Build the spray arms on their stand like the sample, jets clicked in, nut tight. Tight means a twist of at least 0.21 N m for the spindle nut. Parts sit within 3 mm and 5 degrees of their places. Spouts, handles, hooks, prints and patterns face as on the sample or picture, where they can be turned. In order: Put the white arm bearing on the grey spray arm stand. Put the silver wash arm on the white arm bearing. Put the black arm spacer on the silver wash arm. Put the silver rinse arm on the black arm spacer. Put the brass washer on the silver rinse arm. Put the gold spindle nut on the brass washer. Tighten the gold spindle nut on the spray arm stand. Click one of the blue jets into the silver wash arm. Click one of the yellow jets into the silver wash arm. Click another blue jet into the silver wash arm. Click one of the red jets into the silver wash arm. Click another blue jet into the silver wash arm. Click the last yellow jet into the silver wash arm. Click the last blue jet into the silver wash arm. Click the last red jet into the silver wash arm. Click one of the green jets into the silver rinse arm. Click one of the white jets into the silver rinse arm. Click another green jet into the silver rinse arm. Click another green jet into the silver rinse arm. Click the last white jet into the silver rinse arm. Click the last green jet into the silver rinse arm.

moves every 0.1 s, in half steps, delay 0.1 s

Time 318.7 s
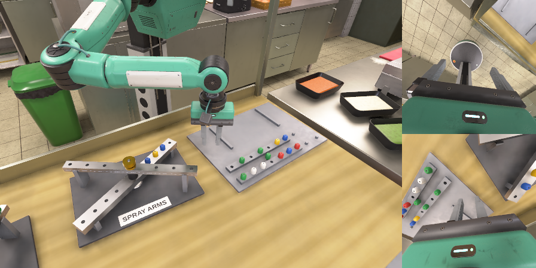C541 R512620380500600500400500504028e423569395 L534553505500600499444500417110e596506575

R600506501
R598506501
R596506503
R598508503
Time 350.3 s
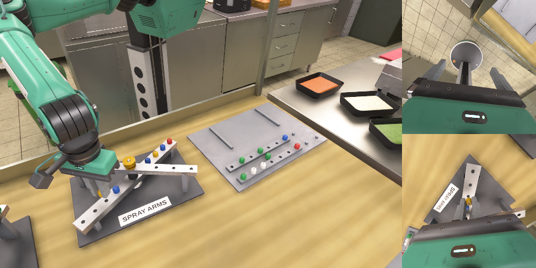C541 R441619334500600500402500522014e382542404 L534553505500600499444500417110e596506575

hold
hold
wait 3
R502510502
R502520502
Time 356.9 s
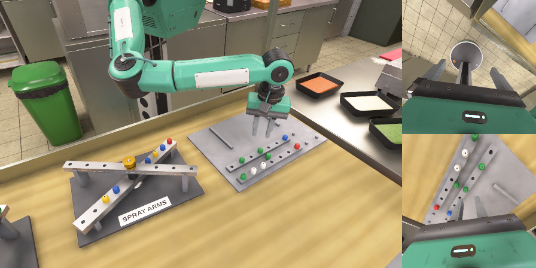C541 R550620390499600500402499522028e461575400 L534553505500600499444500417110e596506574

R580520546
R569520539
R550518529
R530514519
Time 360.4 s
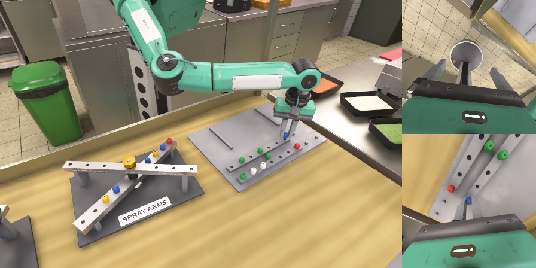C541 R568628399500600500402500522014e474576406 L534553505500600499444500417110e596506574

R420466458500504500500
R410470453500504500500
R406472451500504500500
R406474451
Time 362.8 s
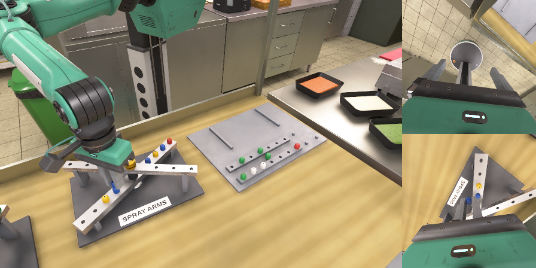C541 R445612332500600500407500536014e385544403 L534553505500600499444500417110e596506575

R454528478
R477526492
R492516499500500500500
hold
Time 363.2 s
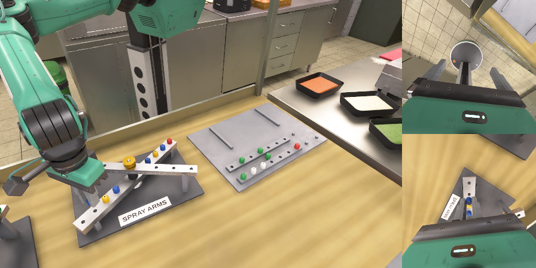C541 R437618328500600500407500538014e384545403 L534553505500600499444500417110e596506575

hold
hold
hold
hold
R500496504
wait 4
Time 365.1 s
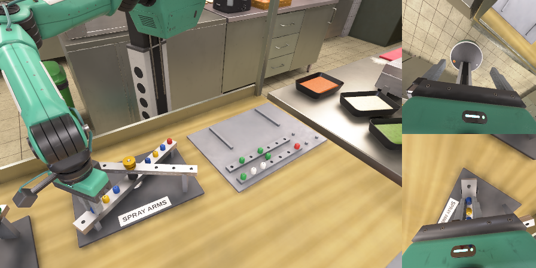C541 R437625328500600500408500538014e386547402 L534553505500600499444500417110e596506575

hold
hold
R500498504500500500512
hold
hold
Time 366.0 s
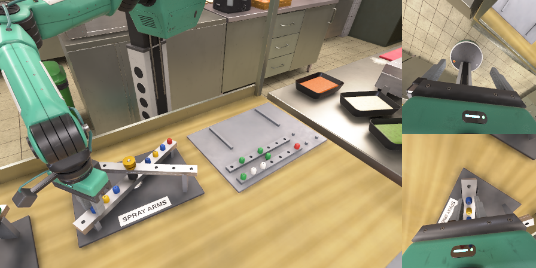C541 R437623328500600500408500538026e385546403 L534553505500600499444500417110e596506575

R500480502
hold
hold
R500498504500500500474
hold
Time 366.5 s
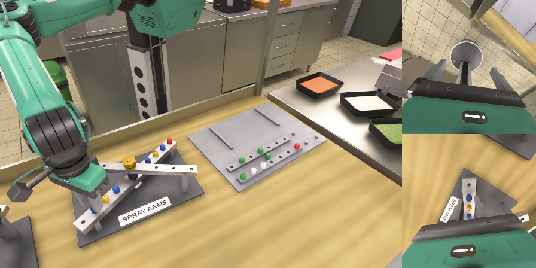C541 R437621328500600500408500538026e385546403 L534553505500600499444500417110e596506575

hold
hold
hold
hold
R500498502
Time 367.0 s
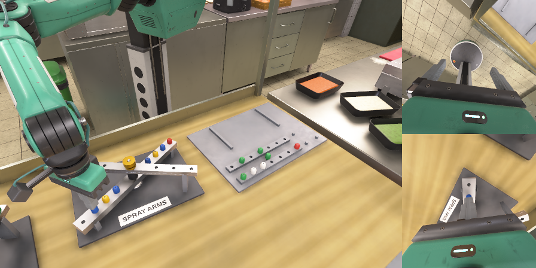C541 R437621328500600500408500538000e385546403 L534553505500600499444500417110e596506575

R500506502
R500516502
R500524504
R498534504
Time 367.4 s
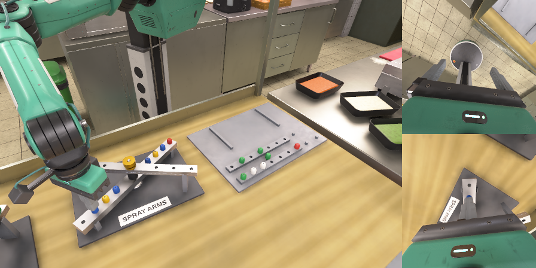C541 R437622328500600500408500538000e385546402 L534553506500600499444499417110e596506575

R498536504
hold
hold
hold
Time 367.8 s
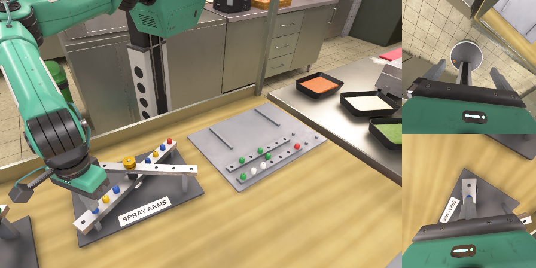C541 R437622328500600499408501538000e386547402 L534553506500600499444499417110e596506574

hold
R500512504
R502490504
R513472509
R530458519
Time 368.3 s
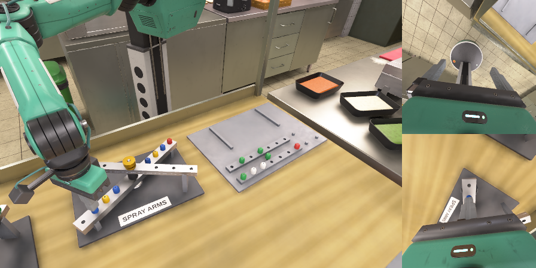C541 R438621328500600500408500538000e385546402 L534553504500600500444500417110e596506574

R559460534
R580472544498500500528
R592484545
R594490543
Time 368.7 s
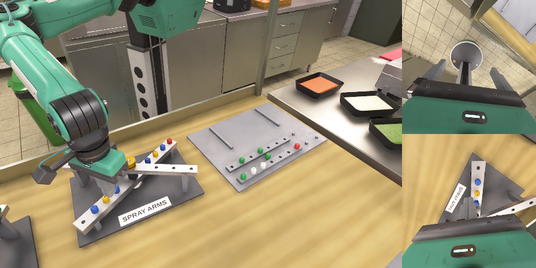C541 R452615335500600499408500538021e389548401 L534553506500600499444500417110e596506575

R594494543
R594494545
R594494547
R594496547
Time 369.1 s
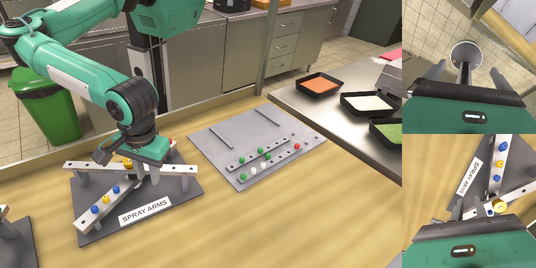C541 R473614344500600499408500538028e399556398 L534553505500600500444500417110e596506575

R594498545e566530484
R594500545
R592500545
R592502545
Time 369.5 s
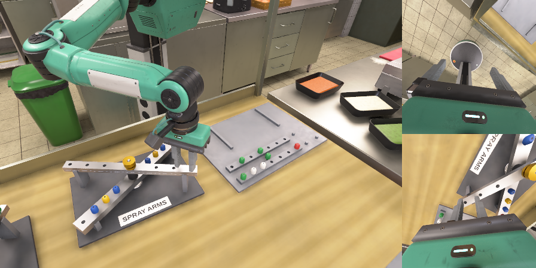C541 R494614353500600499408500538028e413562395 L534553505500600499444500417110e596506575

R594502545
R594502545
R594502547
R594504545
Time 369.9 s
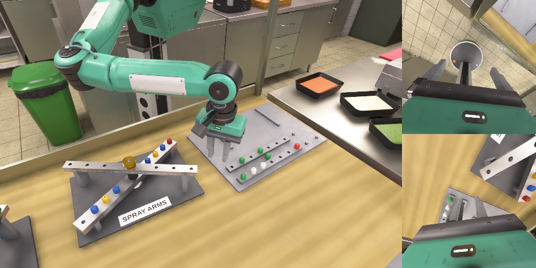C541 R518615364500600499408500538028e430568394 L534553505500600499444500417110e596506575

R592506545
R592506545
R592506545
R594506545
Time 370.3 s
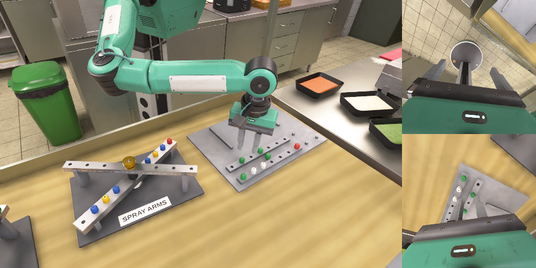C541 R536617372500600500408500538028e449571396 L534553505500600499444500417110e596506574

R594508545
R592510545
R592514545
R590516545
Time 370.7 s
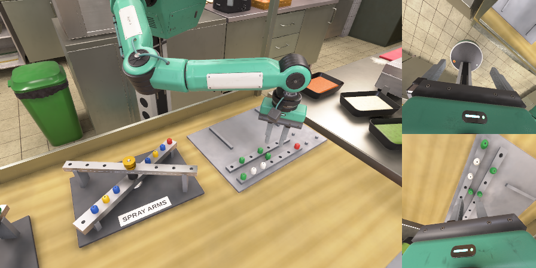C541 R557620381499600500408500538028e470572402 L534553505500600499444500417110e596506574

R581516540500500498500
R567520534
R546520524
R527518515
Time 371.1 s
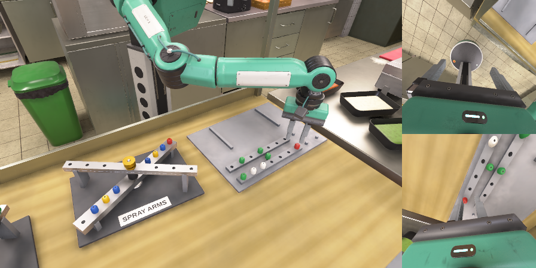C541 R574624389500600500408500538028e484572410 L534553505500600499444500417110e596506574

R509510507
R502502504
hold
hold
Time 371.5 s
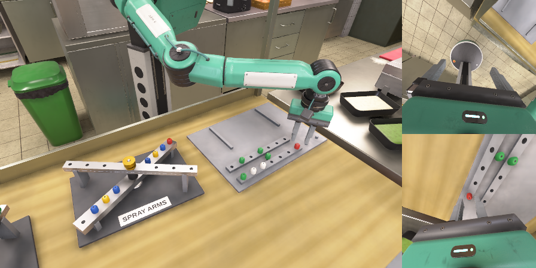C541 R577627390500600500408500538028e486572411 L534553505500600499444500417110e596506574

hold
hold
R496498500
hold
hold
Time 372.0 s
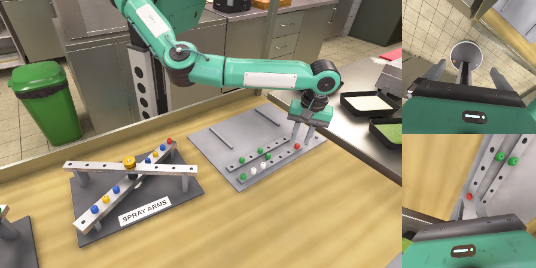C541 R577627389500600500408500538028e486572411 L534553505500600499444500417110e596506574

hold
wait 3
R498512504
R497528506
R498530504
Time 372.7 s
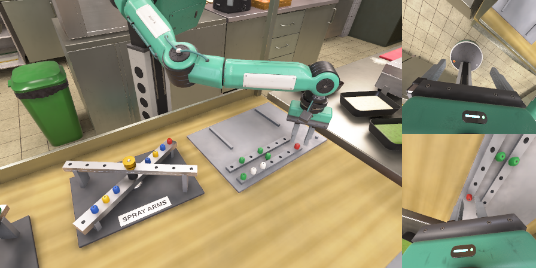C541 R576630390500600500408500538028e486574411 L534553505500600499444500417110e596506574

R498522502
R498512502
hold
hold
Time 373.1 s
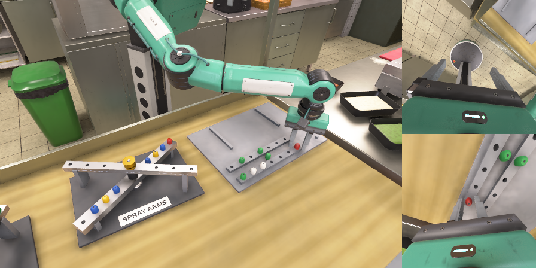C541 R576633390500600500408500538028e486575412 L534553505500600499444500417110e596506574

R498496504500500500472
hold
hold
hold
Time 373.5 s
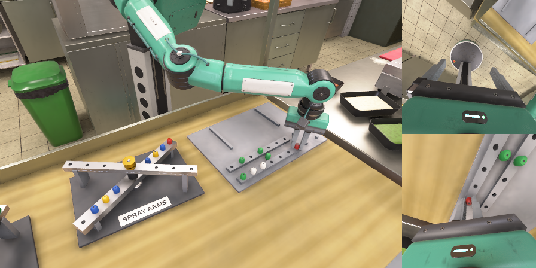C541 R576633390500600500408500538014e486575412 L534553505500600499444500417110e596506574

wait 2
R498476500
R490456497
R465450487e474492479
R438454474e451498469
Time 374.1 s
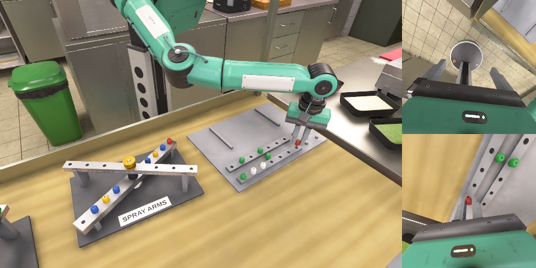C541 R573626388500600500408500538014e482573409 L534553505500600499444499417110e596506574

R419460464500502500500e433498464
R410468457
R406474457
R406476457502502500500
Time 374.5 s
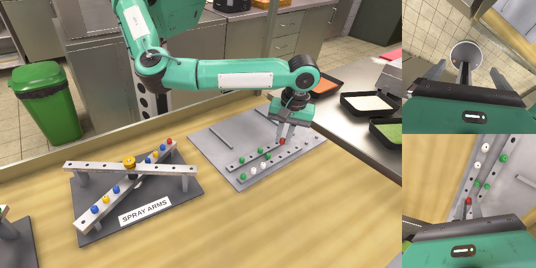C541 R552619378501600500408501539014e464572400 L534553505500600499444500417110e596506574

R406480457
R406480457500502502500
R406482457
R406484457500502500500
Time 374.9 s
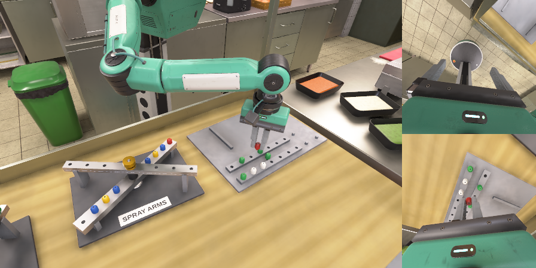C541 R534615369500600500408500540014e445570395 L534553505500600499444500417110e596506574

R406486457500502500500
R404488457
R406488457500502500500
R406488457
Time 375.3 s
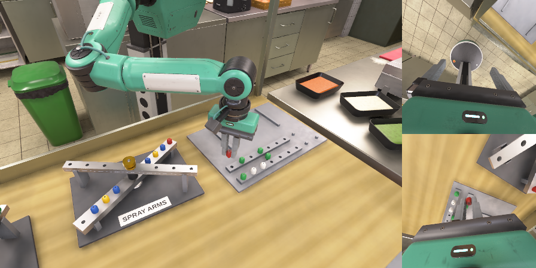C541 R510613358500600500409500542014e426565394 L534553505500600499444500417110e596506574

R406488455
R404490457500502502500
R404492457
R404494457500502500500
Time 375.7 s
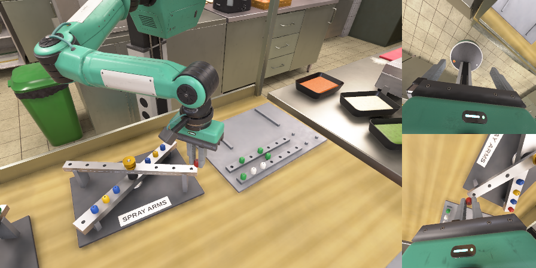C541 R491611349500600500409500543014e410560395 L534553505500600499444500417110e596506575

R406494457500502500500
R406494457
R404496457
R404498457500502500500
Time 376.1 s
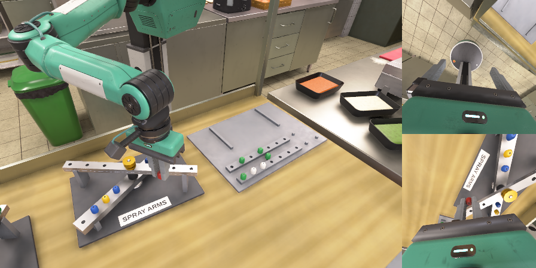C541 R467611337500600500410500543014e398554398 L534553505500600499444500417110e596506575

R404500455
R404504457498502500500
R406506457
R407510459500502502500
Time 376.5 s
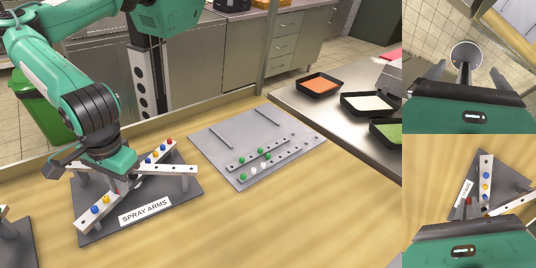C541 R449612328500600500410500545014e390548400 L534553505500600499444500417110e596506575

R417516462
R429522467
R452524479498502500500
R473522491
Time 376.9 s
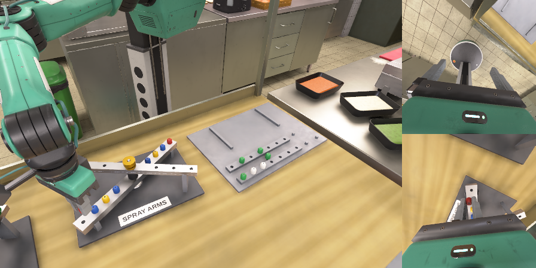C541 R433618320500600500411500546014e388548401 L534553505500600499444500417110e596506575

R490512499
hold
hold
hold
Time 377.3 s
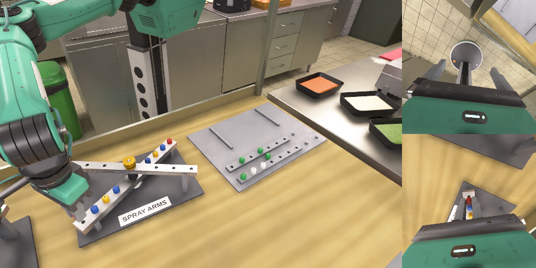C541 R432619320500600500411500546014e388548401 L534553505500600499444500417110e596506575

hold
hold
hold
hold
R500496504
hold
R500496504
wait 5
R500508504
R501520506
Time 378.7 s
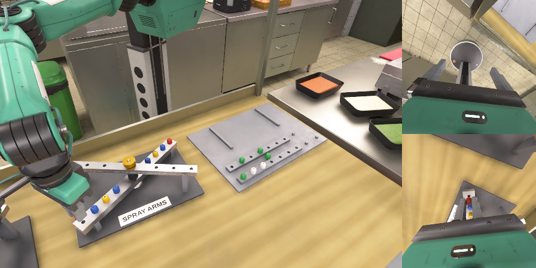C541 R432619320500600500411500546014e388548401 L534553505500600499444500417110e596506575

R502522504
R500516504
R500514504
R500512504
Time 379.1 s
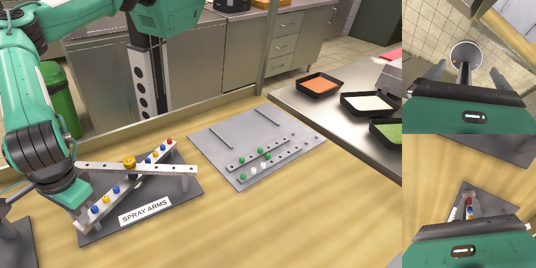C541 R433624321500600500411500546014e389550401 L534553505500600499444500417110e596506575

hold
R500500504
hold
hold
R500500502500500500512
